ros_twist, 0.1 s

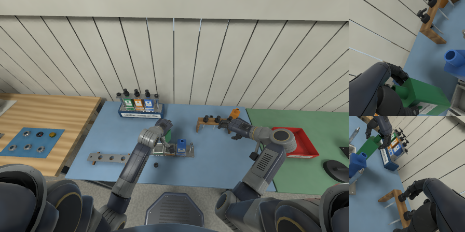R 450 -252 227, 33 11 -94, 58 76 29, 70, tips 15 4 124, 24 89 125, 7 89 125, -10 40 66, -21 39 59. L 476 79 162, 28 17 -94, -83 54 -15, 47, tips 15 -16 124, 24 -77 125, 6 -78 125, -10 -43 56, -22 -41 52. Base. Camera 107 3 798, 60 3 -80, 5 -100 0

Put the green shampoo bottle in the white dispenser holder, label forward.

right_twist: {linear: {x: 0.000, y: 0.000, z: 0.000}, angular: {x: 0.00, y: 0.00, z: 0.00}}
right_gripper: {position: 0.071}
right_thumb: {thumb_x: 0.000, thumb_y: 0.000, thumb_z: 0.000}
right_index: {index_x: 0.000, index_y: 0.000, index_z: 0.000}
right_middle: {middle_x: 0.000, middle_y: 0.000, middle_z: 0.000}
right_ring: {ring_x: 0.000, ring_y: 0.000, ring_z: 0.000}
right_little: {little_x: 0.000, little_y: 0.000, little_z: 0.000}
left_twist: {linear: {x: -0.059, y: 0.050, z: 0.003}, angular: {x: 0.00, y: 0.00, z: 0.73}}
left_gripper: {position: 0.032}
left_thumb: {thumb_x: 0.000, thumb_y: 0.000, thumb_z: 0.000}
left_index: {index_x: 0.000, index_y: 0.000, index_z: 0.000}
left_middle: {middle_x: 0.000, middle_y: 0.000, middle_z: 0.000}
left_ring: {ring_x: 0.000, ring_y: 0.000, ring_z: 0.000}
left_little: {little_x: 0.000, little_y: 0.000, little_z: 0.000}
cmd_vel: {linear: {x: 0.000, y: 0.000}, angular: {z: 0.00}}
